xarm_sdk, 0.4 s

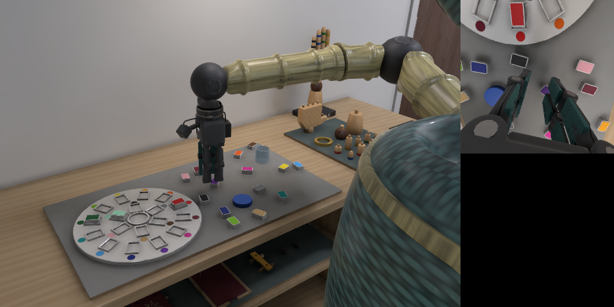R 672 35 69, 0 1 -100, 97 -23 0, 32. Camera -166 452 578, 78 -44 -44, -49 -87 0
arm.set_servo_cartesian([671.7, 35.4, 69.4, -179.8, -0.5, 76.6])
arm.set_gripper_position(241)

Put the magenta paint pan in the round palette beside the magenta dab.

arm.set_servo_cartesian([700.1, -52.1, 63.9, -179.8, -0.2, 62.0])
